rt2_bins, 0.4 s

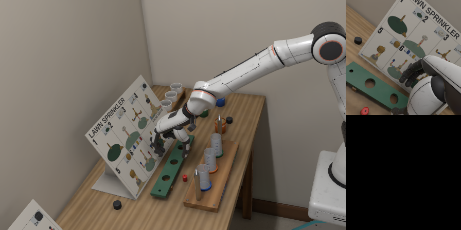R 692 143 78, 0 0 -100, 100 7 0, 70, tips 21 21 177, 34 112 178, 9 112 178, -14 57 93, -30 56 84. Base. Camera 147 1163 1046, 38 -73 -57, -91 -40 -9

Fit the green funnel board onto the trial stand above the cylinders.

0 126 129 106 128 128 128 125 128 128 128 128 128 128 128 128 128 128 128 128 128 128 128 128 128 128
